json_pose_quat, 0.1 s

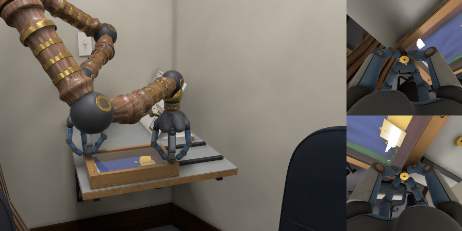R 596 -170 70, 0 0 -100, 95 -31 0, 31, tips 0 -25 178, 25 -1 178, 0 25 178, -26 -1 178. L 306 -15 71, 0 0 -100, 100 3 0, 33, tips 0 26 178, 27 -1 179, -1 -26 178, -25 0 178. Base. Camera 154 -1293 587, 35 89 -29, 93 -37 1
{"right": {"position": [0.596, -0.170, 0.070], "rotation": [0.001, 0.811, 0.585, 0.000], "gripper": 0.031, "thumb": [0.000, -0.025, 0.178], "index": [0.025, -0.001, 0.178], "middle": [0.000, 0.025, 0.178], "ring": [-0.026, -0.001, 0.178]}, "left": {"position": [0.306, -0.015, 0.071], "rotation": [0.001, -0.698, -0.716, -0.002], "gripper": 0.033, "thumb": [0.000, 0.026, 0.178], "index": [0.027, -0.001, 0.179], "middle": [-0.001, -0.026, 0.178], "ring": [-0.025, 0.000, 0.178]}, "base": [0.000, 0.000, 0.000]}

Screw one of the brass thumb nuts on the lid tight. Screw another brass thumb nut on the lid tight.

{"right": {"position": [0.596, -0.171, 0.071], "rotation": [0.001, 0.813, 0.583, 0.000], "gripper": 0.032, "thumb": [0.000, -0.024, 0.179], "index": [0.023, 0.000, 0.179], "middle": [0.000, 0.023, 0.179], "ring": [-0.024, 0.000, 0.179]}, "left": {"position": [0.306, -0.014, 0.071], "rotation": [0.001, -0.700, -0.715, -0.002], "thumb": [0.000, 0.024, 0.179], "index": [0.024, 0.000, 0.179], "middle": [0.000, -0.025, 0.179], "ring": [-0.024, 0.000, 0.179]}}
